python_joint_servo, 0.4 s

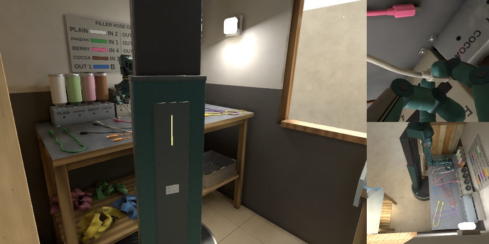R joints -18 -1 103 0 -107 -11, 427 130 99, 51 29 -81, 71 39 58, 22, tips 0 29 107, 12 7 150, -13 7 150. Torso joints 792. Base. Camera -789 169 298, 92 -31 -25, -32 -95 1
arm.servo_j([-0.314, -0.010, 1.798, -0.007, -1.863, -0.196])
arm.gripper.move(0.022)
arm.move_thumb(0.000, 0.029, 0.107)
arm.move_index(0.012, 0.007, 0.150)
arm.move_middle(-0.013, 0.007, 0.150)
torso.move(0.792)
base.move(0.000, 0.000, 0.000)

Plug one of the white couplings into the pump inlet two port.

arm.servo_j([-0.142, 0.123, 1.567, -0.050, -1.880, -0.249])
arm.gripper.move(0.008)
arm.move_index(-0.010, -0.006, 0.134)
arm.move_middle(0.009, -0.005, 0.135)
